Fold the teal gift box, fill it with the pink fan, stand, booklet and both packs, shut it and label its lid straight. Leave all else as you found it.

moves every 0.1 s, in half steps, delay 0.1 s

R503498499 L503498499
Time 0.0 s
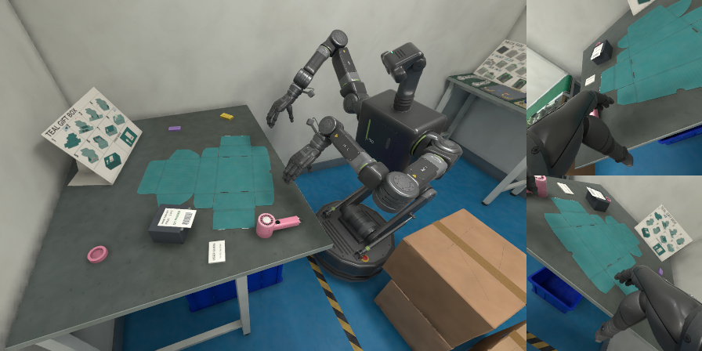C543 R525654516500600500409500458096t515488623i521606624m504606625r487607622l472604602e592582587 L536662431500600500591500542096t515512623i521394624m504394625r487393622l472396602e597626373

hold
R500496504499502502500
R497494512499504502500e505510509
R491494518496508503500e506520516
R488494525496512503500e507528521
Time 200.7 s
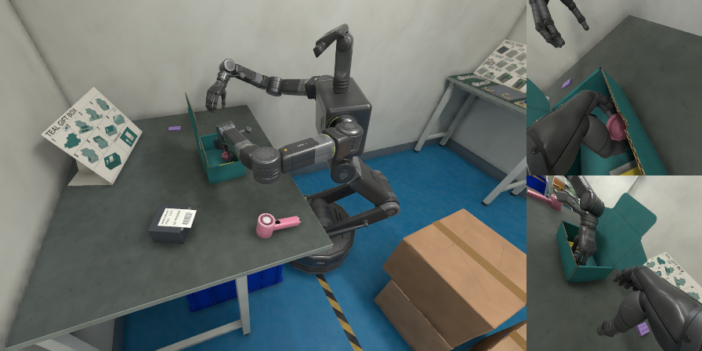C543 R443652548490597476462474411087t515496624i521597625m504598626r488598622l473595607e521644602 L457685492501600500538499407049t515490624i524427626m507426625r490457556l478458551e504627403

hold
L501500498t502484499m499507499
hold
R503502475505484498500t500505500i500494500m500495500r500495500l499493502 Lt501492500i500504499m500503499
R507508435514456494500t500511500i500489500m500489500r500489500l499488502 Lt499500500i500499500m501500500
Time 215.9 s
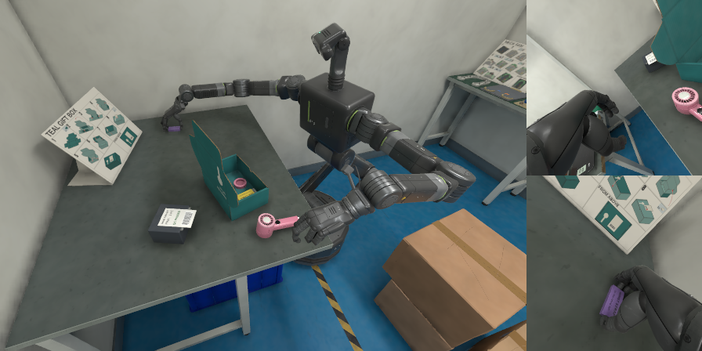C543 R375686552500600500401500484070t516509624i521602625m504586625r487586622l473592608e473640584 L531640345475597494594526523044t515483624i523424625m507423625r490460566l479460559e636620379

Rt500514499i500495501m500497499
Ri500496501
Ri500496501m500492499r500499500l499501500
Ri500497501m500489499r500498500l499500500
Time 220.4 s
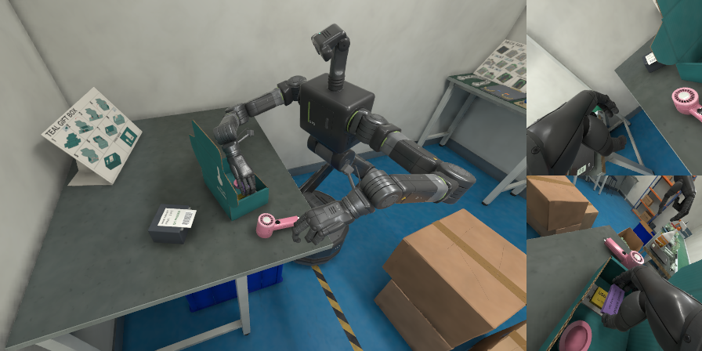C543 R484677426500600500560500420062t514514624i521594628m504588625r487588621l472590609e471647518 L531640345475597494594526523044t515483624i523424625m507423625r490460566l479460559e636620379

R502524501
hold
Rt501512499
hold
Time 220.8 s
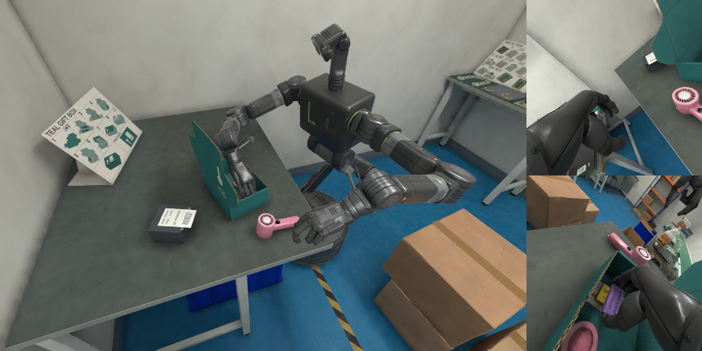C543 R485680426500600500560500420062t515514624i521594628m504588625r487588621l472590609e472649518 L531640345475597494594526524044t515483624i523424625m507423625r490460566l479460559e636620379

hold
hold
hold
R500498504
R499498506
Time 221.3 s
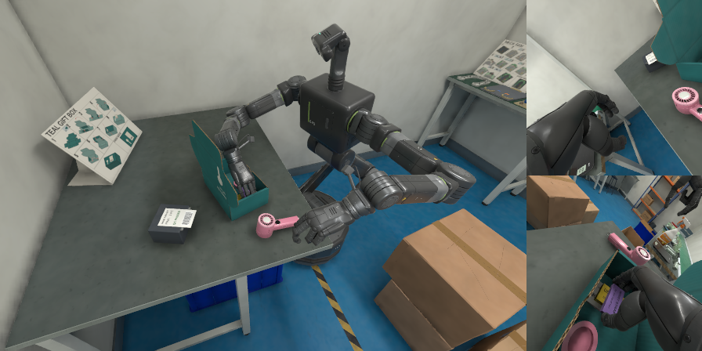C543 R485680426500600500560500420062t516514625i521594628m504588625r487588621l472590609e472649519 L531640345475597494594526523044t515483624i523424625m507423625r490460566l479460559e636620379

hold
hold
Rt498511498
hold
Rt499506500m500495500r500499500
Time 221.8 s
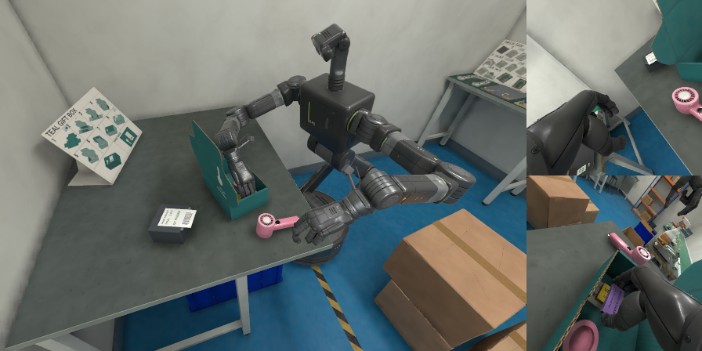C543 R484680426500600500560500420062t516514624i521594628m504588625r487588621l472590609e471649519 L531640345475597494594526523044t515483624i523424625m507423625r490460566l479460559e636620378

Rt501500500m500499500r500499500
Rt501499500i500501500m500501500r500501500l500501500
Rt500499500i500502500m500502500r500502500l500502499
Rt500499500m500502500r500503500l500503499
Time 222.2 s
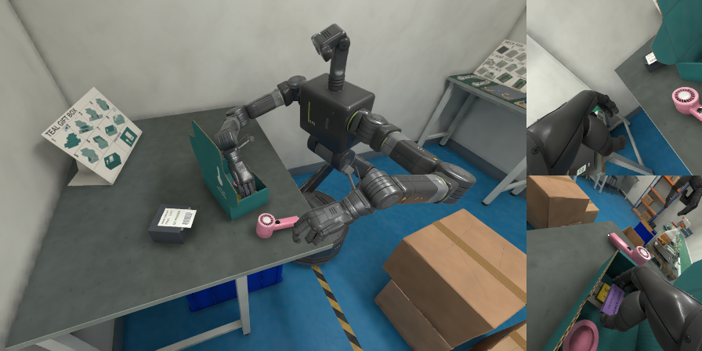C543 R484680426500600500560500420065t516512624i521594627m504590625r487589621l472592608e471649519 L531640345475597494594526523044t515483624i523424625m507423625r490460566l479460559e636620378

Rt500498500m500503500r500504500l500503499
Rt499489500i500505499m500506500r500507500l500507497
Rt499486500i500507498
Ri500508498
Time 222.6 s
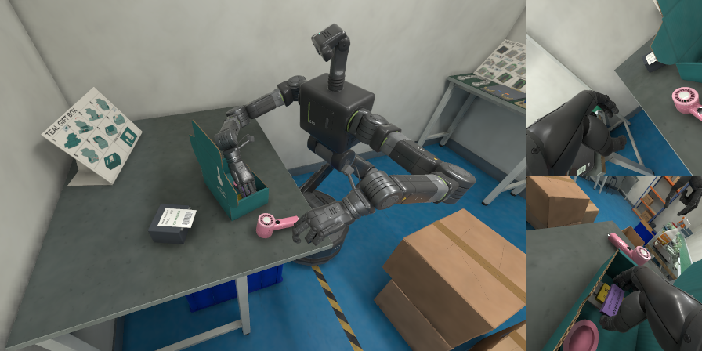C543 R484680426500600500560500420079t515503625i521599626m504596625r487596622l473595607e471649519 L531640345475597494594526523044t515483624i523424625m507423625r490460566l479460559e636620378

Ri500506498
hold
Rt500499500i500501500
R501480503i501500500
R501448503i500499500l499502499
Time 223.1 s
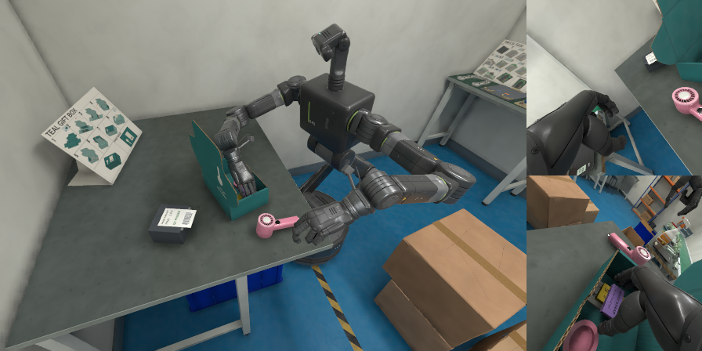C543 R484680426500600500560500420088t515497624i521604625m504597625r487597622l473595607e471648519 L531640345475597494594526523044t515483624i523424625m507423625r490460566l479460559e636620378

R500412504i500497501
R495388511i500496500e488438492
R477400538498502499500i500496500e481444517
R449440578498504499500i500497500
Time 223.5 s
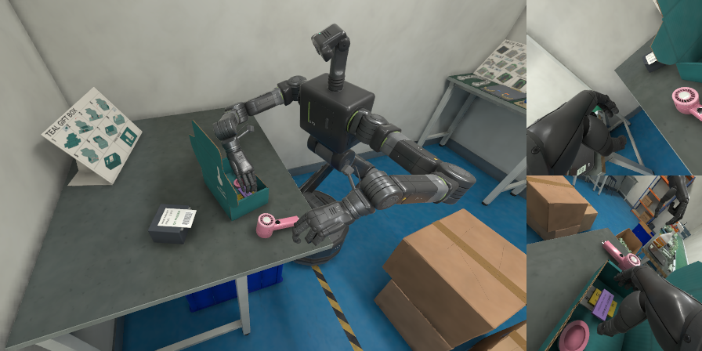C543 R484662427500600500560500420086t515497624i521599626m504597625r487597622l473595607e469638519 L531640345475597494594526523044t515483624i523424625m507423625r490460566l479460559e636620379

R428476608497506496500i500498500
R421488618497506496500
R422490620496508498500
R425490619496508498500
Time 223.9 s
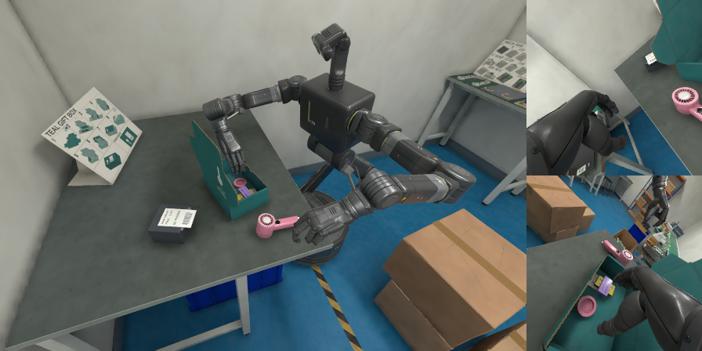C543 R469656448501600497557497418085t515497624i521596626m504597625r487597621l473595607e464640540 L531640345475597494594526523044t515483624i523424625m507423625r490460566l479460559e636620379

R439492599496508498500
R462494570495510496500e503500568
R502498514495512496500
R546504451495512497500
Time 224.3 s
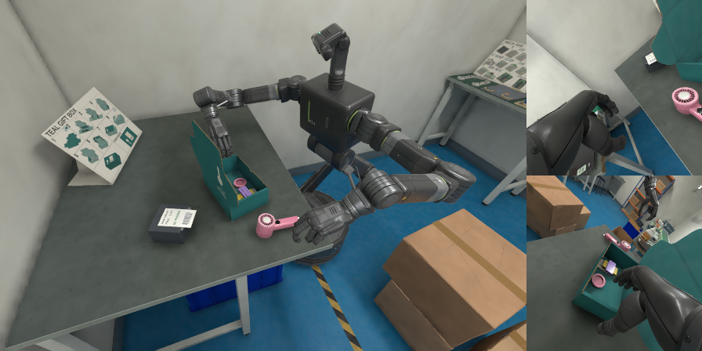C543 R459655465503600494551493414085t515497624i521596626m504597625r487597622l473595607e464640554 L531640345475597494594526523044t515483624i523424625m507423625r490460566l479460559e636620379

R578506407495510497500
R590506392495508497500
R589504394495508497500
R588504396495508497500e508502415
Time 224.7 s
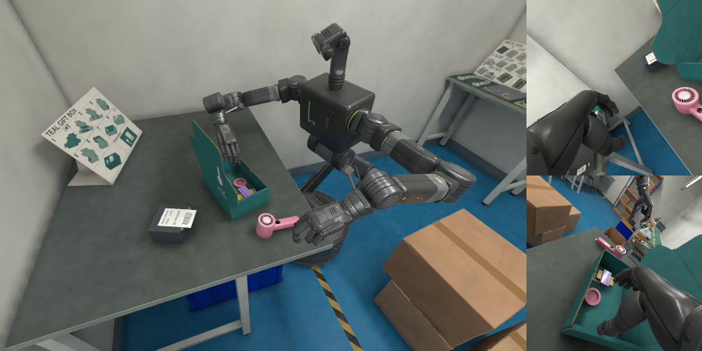C543 R474657447504599490545489411085t515497624i521596626m504597625r487597621l473595607e465643540 L531640344475597494594526524044t515483624i523424625m507423625r490460566l479460559e636620379

R589504394495508497500e514498411
R588504396494510499500
R588504396494510499500
R589506394495510497500
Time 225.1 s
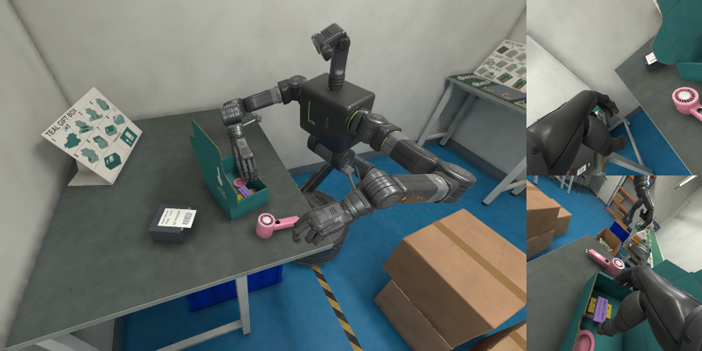C543 R492658425505599487539486409085t515497624i521596626m504597625r487597621l473595607e469643521 L531640345475597494594526524044t515483624i523424625m507423625r490460566l479460559e636620379

R586504395495508497500
R586504395492508498500
R586504395492510498500e555490404
R589506394494510499500e555466409
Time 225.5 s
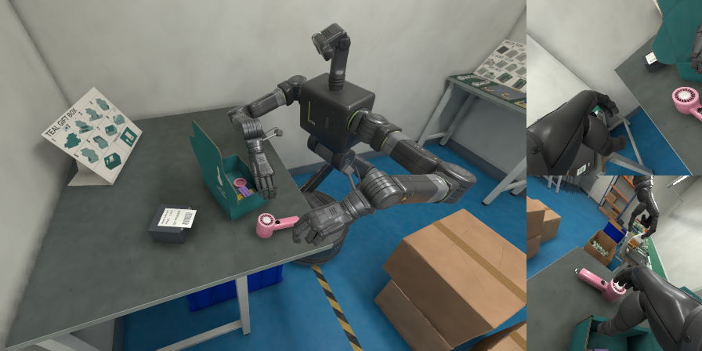C543 R510660403506598483534482407085t515497624i521596626m504597625r487597621l473595607e479642502 L531640345475597494594526524044t515483624i523424625m507423625r490460566l479460559e636620379

R568504418494508499500e542454431
R536498457
R506498492
hold
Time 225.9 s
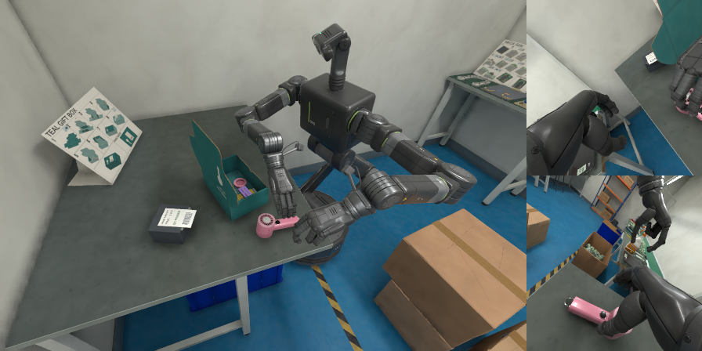C543 R521660389506598481529480407085t515497624i521596626m504597625r487597621l473595607e484636493 L531640344475597494594526524044t515483624i523424625m507423625r490460566l479460559e636620379

hold
hold
hold
R503530499t500505500i500496500m500495500r500495500l500494502e500498500
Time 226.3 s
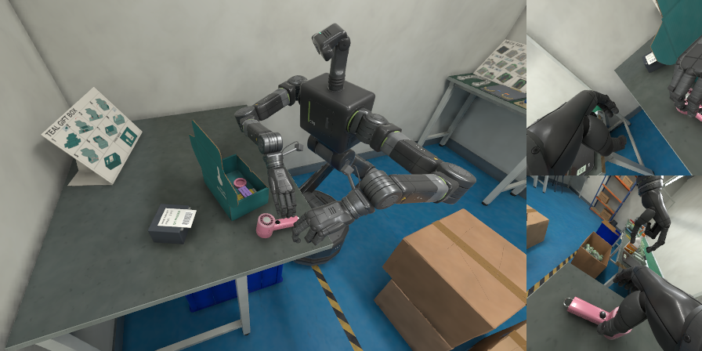C543 R521661389506598480529479407085t515497624i521596626m504597625r487597621l473595607e484636493 L531640345475597494594526523044t515483624i523424625m507423625r490460566l479460559e636620379

R504564500500498500500e496498503
R503578499i500496500m500495500r500495500l500494501e496494503
R502566501t500504500i500496500m500495500r500495500l499498500e498492499
R502550501t500504500i500496500m500495500r500495500l499500499e501500498
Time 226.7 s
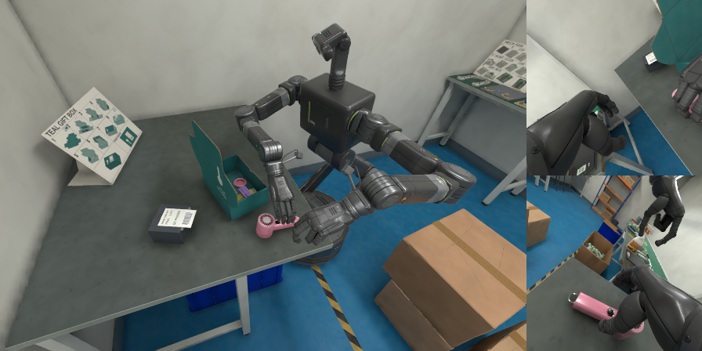C543 R522673389506598480530479407075t515502625i521592626m504591625r487592621l474585610e483635494 L531640345475597494594526524044t515483624i523424625m507423625r490460566l479460559e636620379

R501540503t500504500i500496500m500495500r500495500l499502499
R501532503t500504500i500496500m500495500r500495500l499503498
R502528501t500504500i500496500m500495500r500495500l499504498
R502518501t500504500i500496500m500495500r500495500l499507498
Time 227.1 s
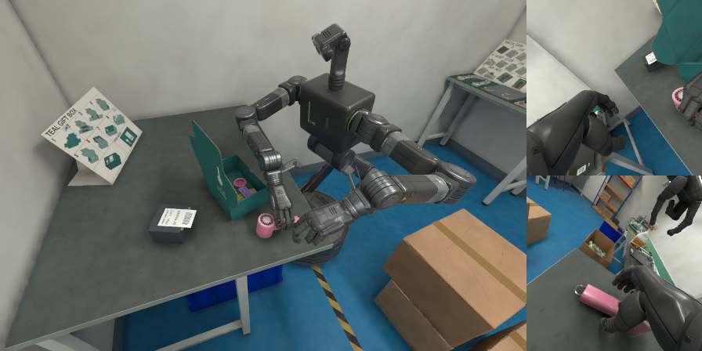C543 R522681388506598480530479407064t515507625i521587626m504585625r487585621l474582611e484638494 L531640345475597494594526523044t515483624i523424625m507423625r490460566l479460559e636620379

R501506503t500504500i500496500m500495500r500495500l499508498
Rt500504500i500496500m500495500r500495500
Rt500504500i500496500m500495500r500495500
Rt500504500i500495500m500495500r500495500
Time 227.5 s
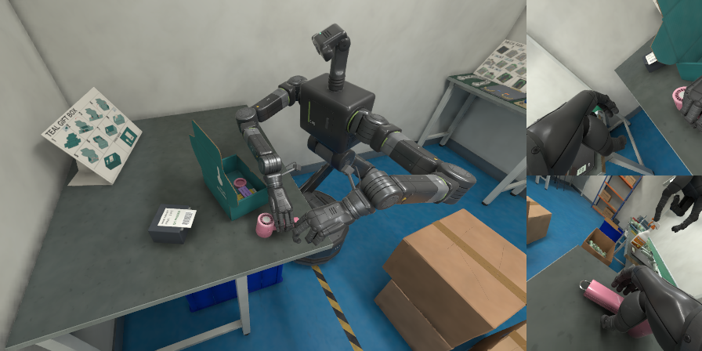C543 R522683388506598480530479407054t515511625i521582626m504579625r487579621l473589609e484639494 L531640345475597494594526523044t515483624i523424625m507423625r490460566l479460559e636620379

Rt500504500i500495500m500495500r500495500
Rt500504500i500495500m500495500r500495500
Rt500504500i500494500m500495500r500495500
Rt500504500i500494500m500495500r500495500
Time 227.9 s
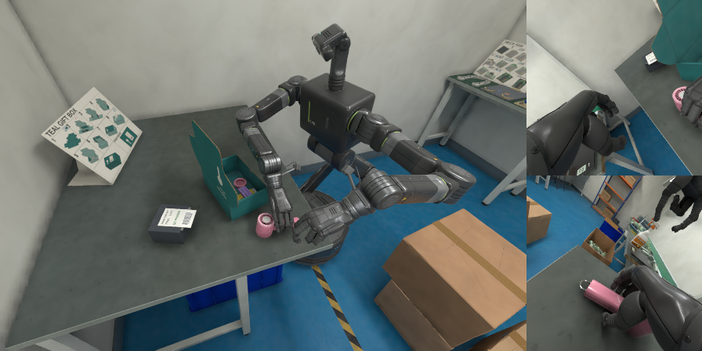C543 R522683388506598480530479407044t515516625i521576626m504573625r487573622l473590609e484639494 L531640345475597494594526523044t515483624i523424625m507423625r490460566l479460559e636620379

Rt500504500i500494500m500495500r500495500
Rt500504500i500494500m499500500r500495500
Rt500504500i500494500m500501500r500498500
Rt500505500i500494500r500501500
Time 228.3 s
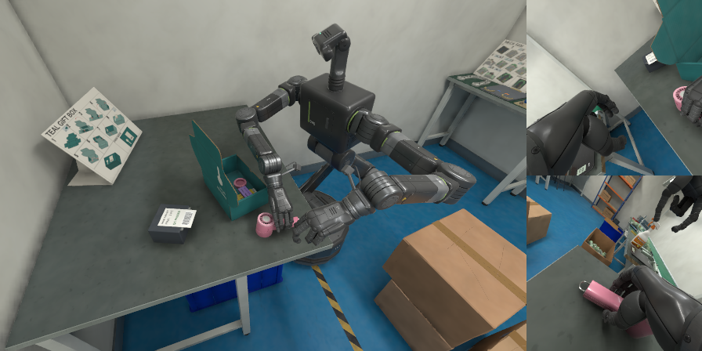C543 R522683388506598480530479407034t515520625i521569626m504570626r487568622l473590609e484639494 L531640345475597494594526524044t515483624i523424625m507423625r490460566l479460559e636620379

Rt500505500i500499500
Rt500504499i500495499m500498499r500499500
Rt501514497i500489497m500495499
Rt502524493i500483495m500492498r500496499l500499500
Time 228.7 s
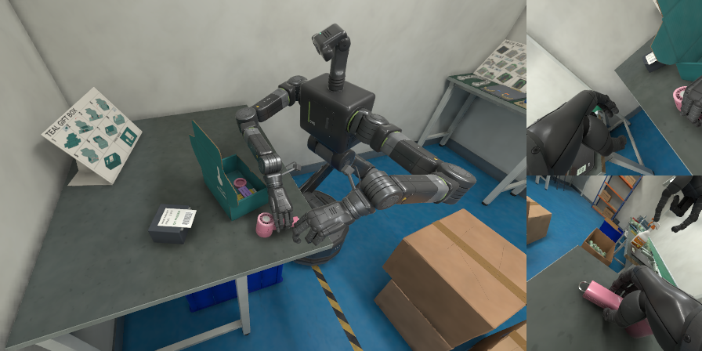C543 R522683388506598480530479407031t515523625i521568626m504570625r487569622l473590609e484639494 L531640345475597494594526523044t515483624i523424625m507423625r490460566l479460559e636620378

Rt502527491i499482494m500493498r500496499
Rt502528491i499481494m500492498r500495499l500499500
Rl500498501
hold
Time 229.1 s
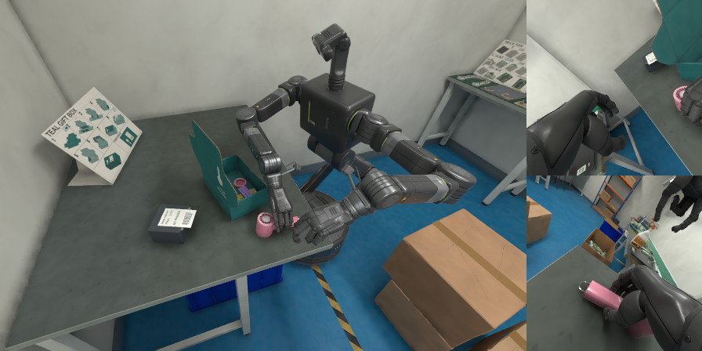C543 R522683388506598480530479407028t515524624i521567626m504567625r487567622l472589609e484639494 L531640345475597494594526523044t515483624i523424625m507423625r490460566l479460559e636620378

R501486503i499481494
R500464504l500501500
R498430508500502500500
R493396514502504501500e487430505
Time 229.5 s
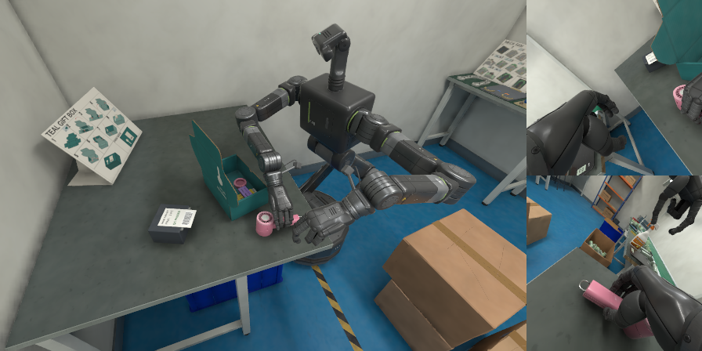C543 R521677389506598480530479407028t516524624i520567626m504567625r487566622l472588610e483636494 L531640345475597494594526523044t515483624i523424625m507423625r490460566l479460559e636620378

R476388531508518502500e480408515
R451404552517540502500e475404528
R430432568524558501500e474420536
R419454572524570501500e481428535
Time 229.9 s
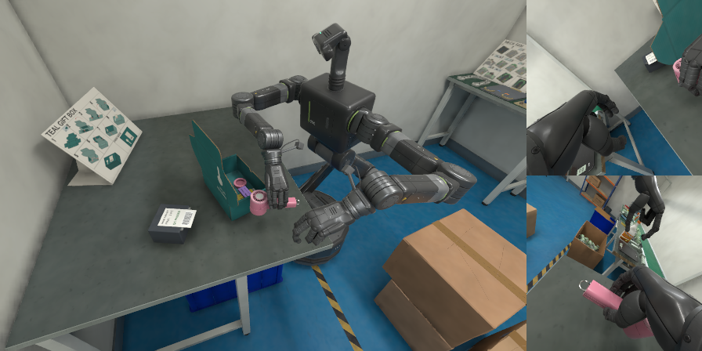C543 R513658398502599489506489401028t516524624i520567626m504567625r487566622l472588610e478618500 L531640345475597494594526523044t515483624i523424625m507423625r490460566l479460559e636620379

R418476569520574501500
R416484564513578500500
R417494562506580501500
R416496559500580504500
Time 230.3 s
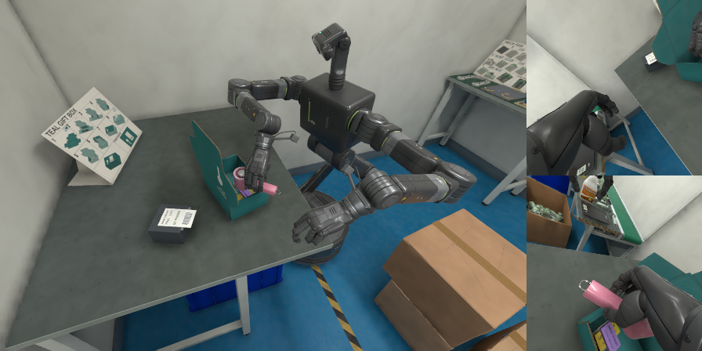C543 R495655411500600499454499411028t516524624i520567626m504567625r487566622l472588610e474609507 L531640345475597494594526523044t515483624i523424625m507423625r490460566l479460559e636620379

R415498561496578509500e491478522
R412498564491578514500e493476523
R411498566489576519500
R408496567487574523500
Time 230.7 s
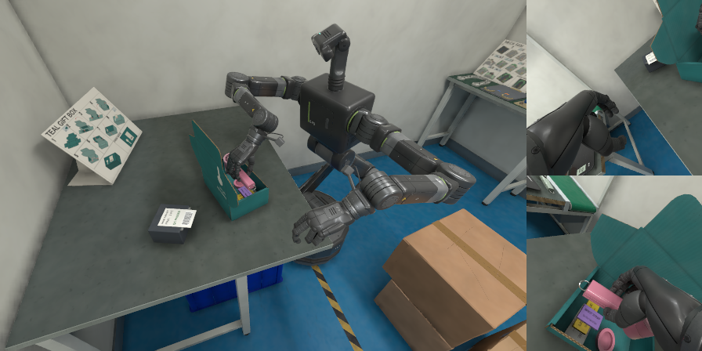C543 R477654423490599495415489448028t516524624i520567626m504567625r487566622l472588610e472605513 L531640345475597494594526523044t515483624i523424625m507423625r490460566l479460559e636620379

R425514555490560520500
R458536527497532512500
R485562504e500530487
R493580497e500536487
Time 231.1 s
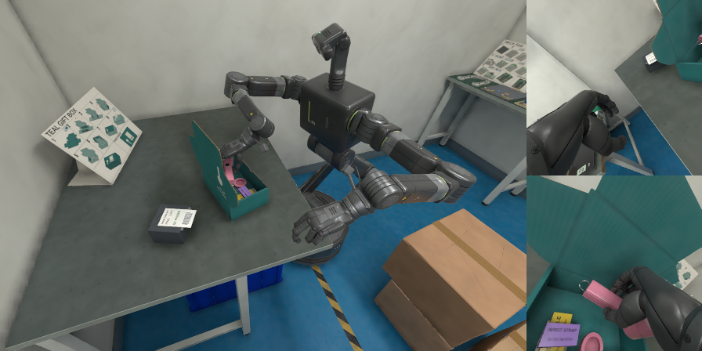C543 R467661429480598494406479473028t516524624i520567626m504567625r487566622l472588610e471609513 L531640345475597494594526523044t515483624i523424625m507423625r490460566l479460559e636620379

R493586497
R494584499
R496572500t500528491m500493497
R496550500
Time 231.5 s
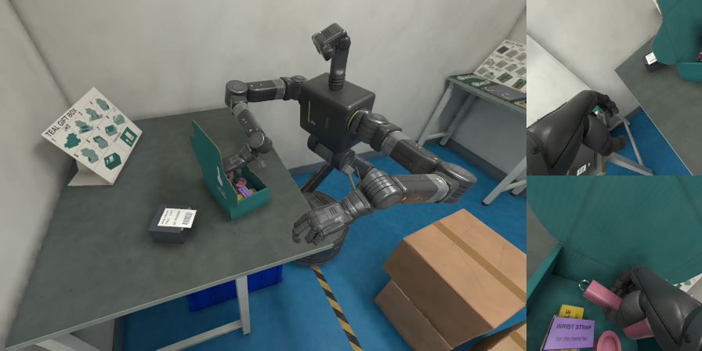C543 R465678429480598495406479473027t516524624i520566626m504567625r487566622l472588610e471618511 L531640345475597494594526523044t515483624i523424625m507423625r490460566l479460559e636620379

R498528499
hold
hold
hold
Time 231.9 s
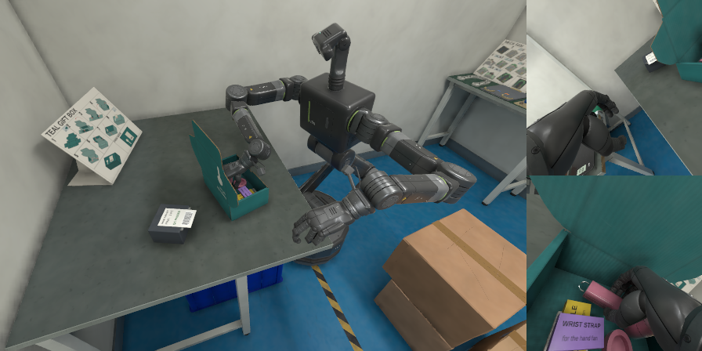C543 R465682428480598495406479473027t515524624i520566626m504567625r487566622l472588610e471620510 L531640345475597494594526523044t515483624i523424625m507423625r490460566l479460559e636620379

Lt504498501i501496500m500499501
Lt527485499i502480499m500487503r500501504l500501501
Lt548463487i502458491m499461500r498491534l499500516
Lt549443470i502446478m498440488r493449553l492480540
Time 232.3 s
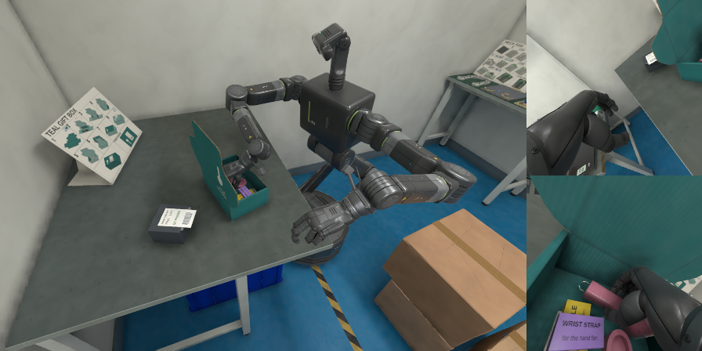C543 R465682428480598495406479473027t515524624i520566626m504567625r487566622l472588610e471620510 L531640345475597494594526524049t542470623i525403624m507408628r490461576l479462563e636620379

Lt523434456i501454474m498441476r493405532l483437538
Lt494446461i501477484m498463477r495410502l479422512
Lt484470478i500491492r498443478l486440489
Lt487487492i500497496m500494494l496476486
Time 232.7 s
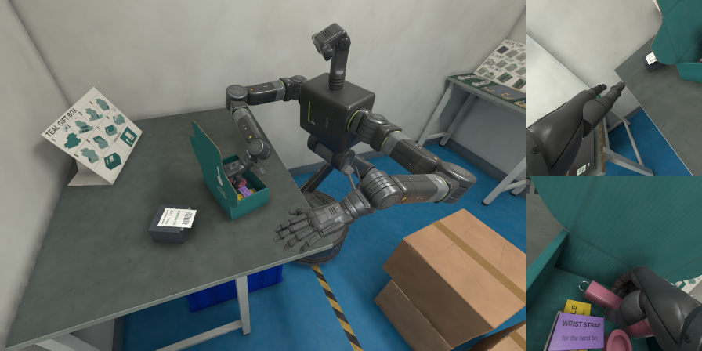C543 R465682428480598495406479473027t515524624i520566626m504567625r487566622l472588610e471620510 L531640345475597494594526523031t562401577i526360601m504349604r483363606l459387595e636620379

Lt493495498r499492492l501492492
R501498503t500515497i500491498m500497499r500498500 L489488528500498500500l501495494
Rt501500500i500499500m500499500r500499500l500501500 L469472574501496503500l501496496
Rt500499500i500501500m500501500r500501500 L453458613501496503500t500500499
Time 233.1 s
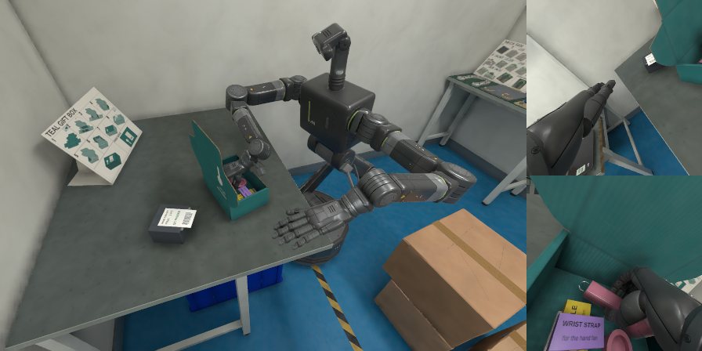C543 R465682428480598495406479473029t515523625i521567626m503567625r487567622l472588610e471620510 L528638351474596494593526525029t555396575i526357597m505346602r482355598l460378586e635619378

R500498504498500499500t500499500i500502500m500502500r500502500l500502499 L447456623501496503500l500499500
R502484505t500499500i500502500m500503500r500503500l500502499e500486500 L447456623502496501500t501500500l500499500e455474487
R505456504t500498500i500503500m500503500r500503500l500503499e499472502 L447456623504496502500e446468487
R508420506t500493500i500509500m500508500r500509500l500506498e501452507 L448456622503496504500e435466489
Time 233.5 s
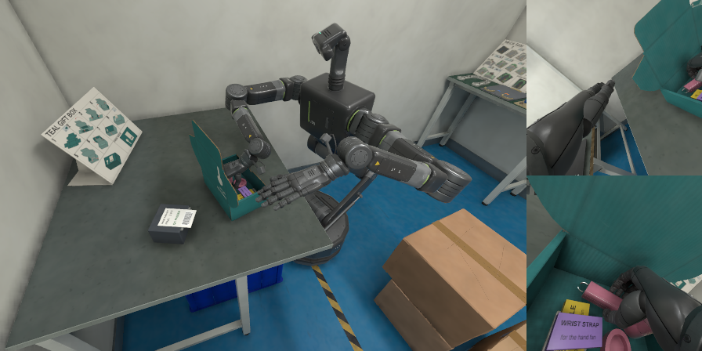C543 R465679429480598494406479473034t515521625i521569626m503570626r487569622l472590609e471618511 L517629375473596494592527528030t556396574i526357597m505346602r482355598l460377585e627615376

R512388508t500495500e502442510 L449456624503496504500t499500500l500499498e423464490
R507382528500490500500i500505500l500504499e493436539 L449456624503496504500e412456493
R495404562500474500500l500501500e475450588 L449458624504496502500e401454503
R477436598499458502500l500499500e462468648 L442456621503496504500l500499499e396446512
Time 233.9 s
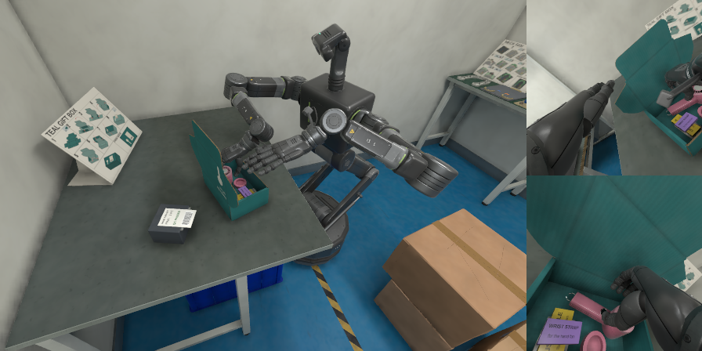C543 R466658434480598493408479466046t515516625i521577626m503577626r487577622l472595607e469606520 L507621399471596495590529531030t555396574i526357597m505347602r482355598l460378586e609606375

R468468627497444501500t500501500l500498501e463496697 L437456618
R465488643497436501500m501500500l500497501e481518728 L425462597501496503500
R466494645497432501500l500497501e513532732 L411470566l499499498
R468496636499436502500l500496501e539536710 L404480534
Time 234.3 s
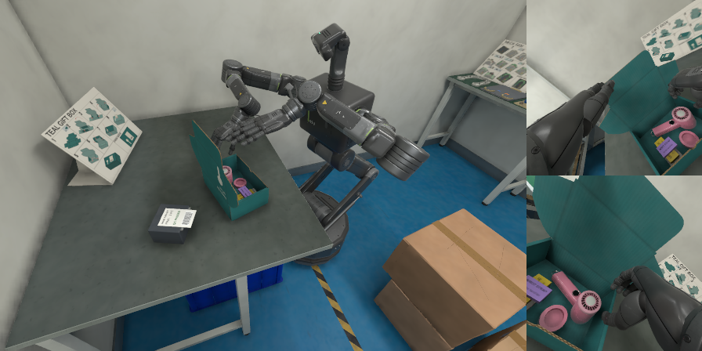C543 R459653460484597484431477432045t515517625i521577626m504577626r487577622l472592608e465608562 L491614419470595495589530534030t555396574i526357597m505347602r482355598l460377585e587596380

R471496619499442502500l500496501e556528678 L408486511
R473496607497448501500l500496501e563524641 L415492497l500499499
R475494599497452501500l500496500 L422494491
R473494593497454501500 L427494491l500498498
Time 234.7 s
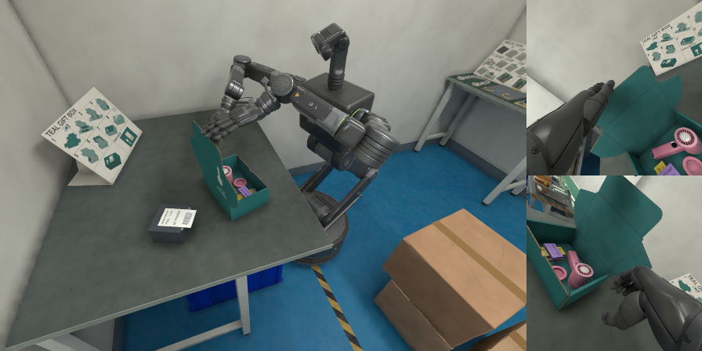C543 R453653483490597478461476411045t515517625i521577626m504577626r487577622l472586609e477614594 L473612420470595496589529534030t555396574i526357597m505347602r482355598l460377586e572594386

R475494588498456499500l500497500 L430492493l500498498
R482494565498468499500l500496500 L450494494
R492496530l500495500 L478496496
hold
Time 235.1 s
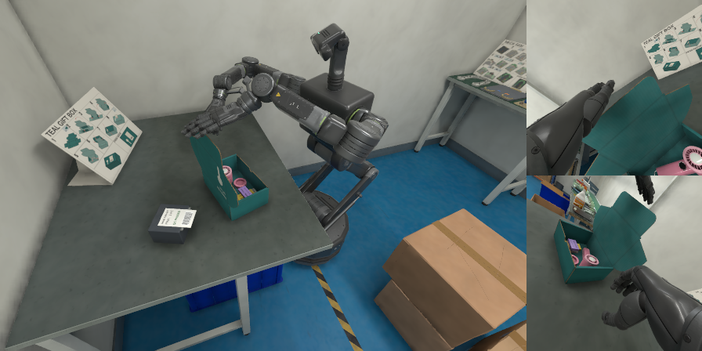C543 R449652496495597474481474405045t515517625i521577626m504577626r487577622l472581609e484618603 L462611419470595496589529534030t555396574i526357597m505346602r482355598l460376584e565594391

Ll500501501
hold
hold
hold
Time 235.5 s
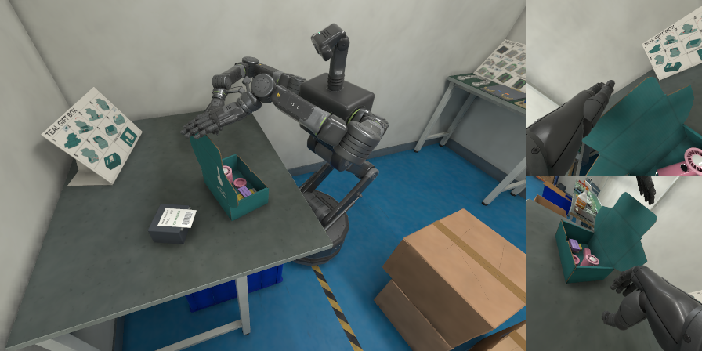C543 R450652496495597475481474405045t515517625i521577626m504577626r487577622l472580609e484618603 L462611419470595496589530534030t555396574i526357597m505347602r482355598l460377585e565594390

R503500499
R504498497
hold
hold
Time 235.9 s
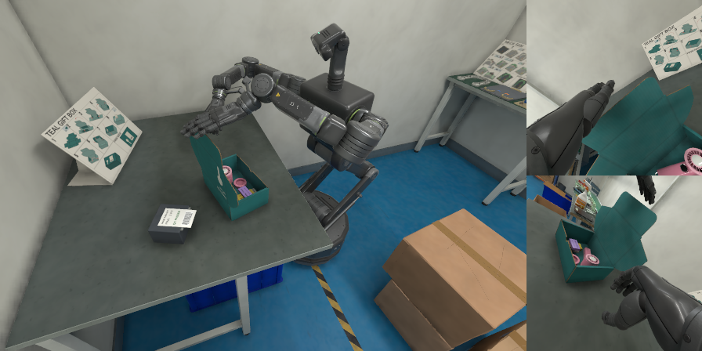C543 R450652496495597475481474405045t515517625i521577626m504577626r487577622l472580609e484618603 L462611419470595496589530534030t555396574i526357597m505347602r482355598l460377585e565594390

R503498499
hold
Rt501500500i501501499
Rt520510500i501513499m500507501r500502500
Rt545532490i503538493m499529502r500512501l499505499
Rt551553473i504552483m500549495r498533498l494518495
Rt531566458i504546477m500563479r497551487l491531487
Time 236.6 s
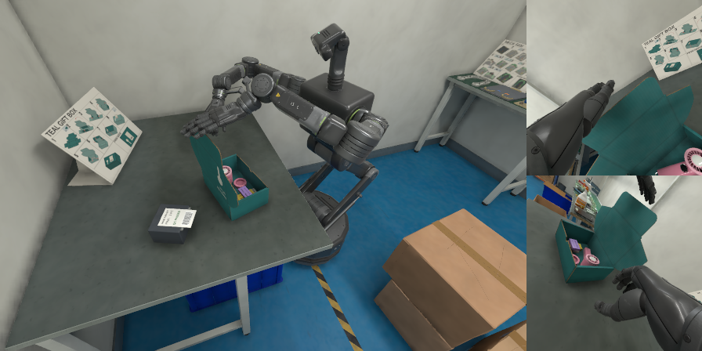C543 R450653496495597475481474405050t559544617i523612620m504605628r487591623l470586608e484618603 L462611419470595496589530534030t555396574i526357597m505347602r482355598l460377585e565594390

Rt496561456m501541481r496552476l491533482
Rt484539471i502512490m500525482l494521486
Rt486516489i501508492m500509491l497509492
Rt494504498m500507493r499505495l499505495
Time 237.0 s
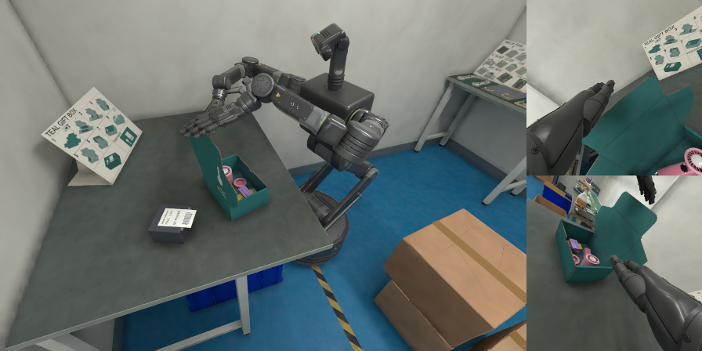C543 R450652496495597475481474405027t558603574i526640601m504650605r483642600l461618591e484618602 L462611419470595496589530534030t555396574i526357597m505347602r482355598l460377585e565594390

Rm500503497l499505495
hold
Re498514499 Le497500501
hold
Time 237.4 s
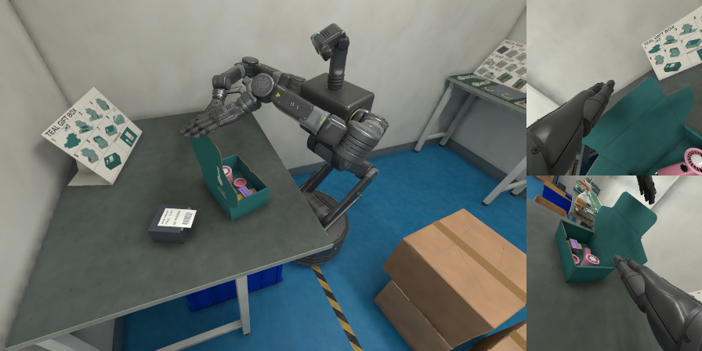C543 R450652496495597475481474405029t556604574i527643597m504654602r482645598l460623586e483619602 L462611419470595496589530534030t555396574i526357597m505346602r482355598l460377585e565594390

Re498522499 Le496500500
Re500522500
R504500500500500500500e497524496
Re497522496
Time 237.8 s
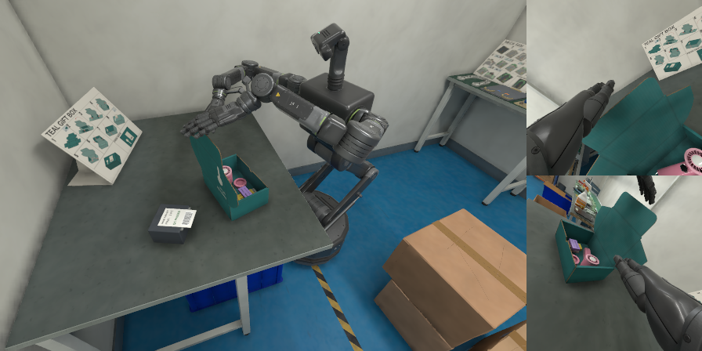C543 R450652496495597475481474405029t556604574i527643597m504654602r482645598l460623586e483623602 L462611419469595496589530534030t555396574i526357597m505346602r482355598l460377585e565594390

hold
Re496520494
Re496526494
Re499528497
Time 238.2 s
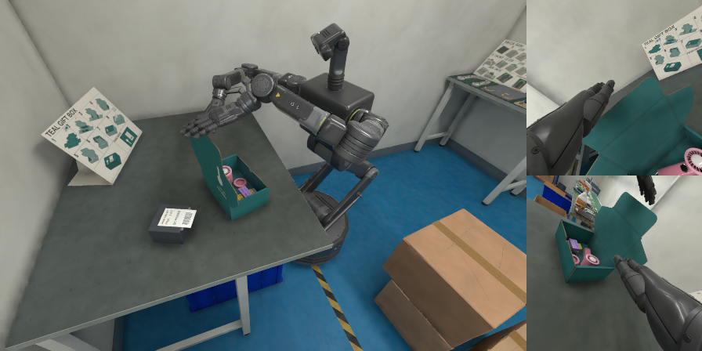C543 R450653495495597475481474405029t556604574i527643597m504654602r482645598l460623586e483627601 L462611419470595496589530534030t555396574i526357597m505347602r482355598l460377585e565594390

Re498524495
Re498528495
Re494532488
Re497530492
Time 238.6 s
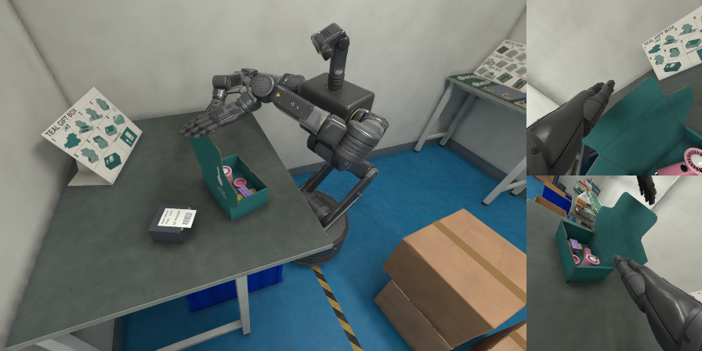C543 R450653496495597475481474405029t556604574i527643597m504654602r482645598l460623586e482633600 L462611419470595496589530534030t555396574i526357597m505347602r482355598l460377585e565594390

hold
hold
hold
hold
hold
